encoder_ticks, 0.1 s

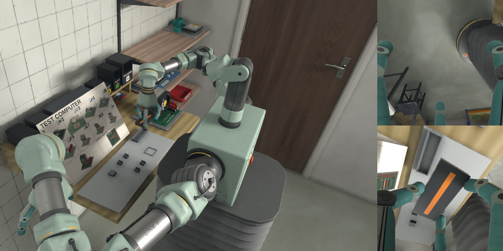R joints 98 53 -102 115 -118 100 37, 445 -260 153, 0 1 -100, -99 12 0, 70, tips 0 -35 148, 40 24 147, -40 24 147. L joints 139 81 -114 119 -124 138 -85, 329 428 307, 0 0 -100, 30 -95 0, 142, tips 0 82 147, 71 -41 147, -71 -41 147. Torso joints 368. Base. Camera -89 765 1011, 24 -76 -60, -92 -38 12
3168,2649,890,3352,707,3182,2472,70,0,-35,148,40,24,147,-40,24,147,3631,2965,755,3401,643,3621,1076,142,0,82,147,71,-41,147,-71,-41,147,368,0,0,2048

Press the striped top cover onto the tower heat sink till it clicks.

3227,2716,862,3275,727,3221,2286,55,0,-30,147,40,22,147,-40,22,147,3631,2964,755,3401,643,3621,1076,142,0,82,147,71,-41,147,-71,-41,147,368,0,0,2048
